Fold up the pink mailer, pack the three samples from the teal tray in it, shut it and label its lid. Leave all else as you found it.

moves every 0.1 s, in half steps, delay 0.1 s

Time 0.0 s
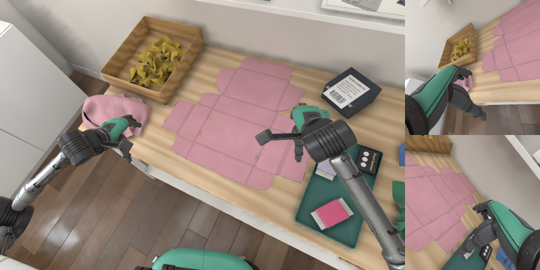C561 R533647317501600500511500599096t515488623i521606624m504606625r487607622l472604602e561625218 L416655327500600499490499401096t515512623i521394624m504394625r487393622l472396602e341640271

hold
R477502494
R440508486
R415512481
R407512480
R407512480
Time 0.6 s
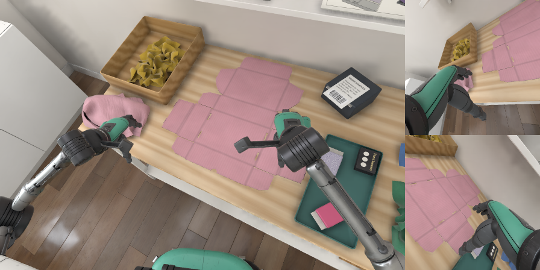C561 R518649314501600500511500599096t515488623i521606624m504606625r487607622l472604602e559629222 L416655327500600499490499401096t515512623i521394624m504394625r487393622l472396602e341640271

R409512480
R409512480
R409512480500498500500
R430510485
R467504492
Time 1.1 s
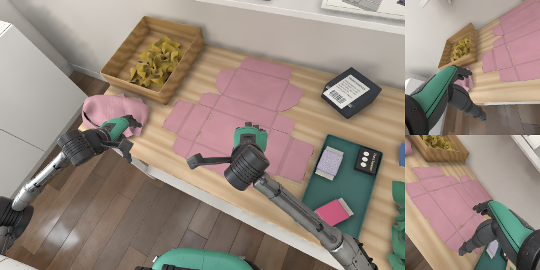C561 R496652309501600500510500599096t515488623i521606624m504606625r487607622l472604602e552638233 L416655327500600499490499401096t515512623i521394624m504394625r487393622l472396602e341640271

hold
hold
hold
hold
B500500499
R500500500 B502503490
